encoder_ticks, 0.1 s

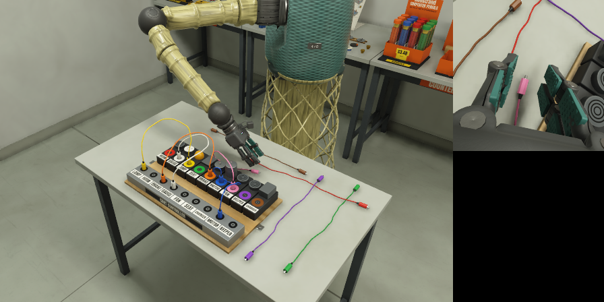R joints 100 65 47 115 116 25 -53, 629 -245 80, 17 63 -76, 96 -26 0, 42. Torso joints 809. Base. Camera 1853 -251 1034, -80 -7 -60, -8 100 -1
3189,2791,2587,3360,3369,2333,1449,42,809,0,0,2048

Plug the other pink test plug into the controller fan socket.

3102,2842,2662,3357,3492,2292,1305,42,810,0,0,2049
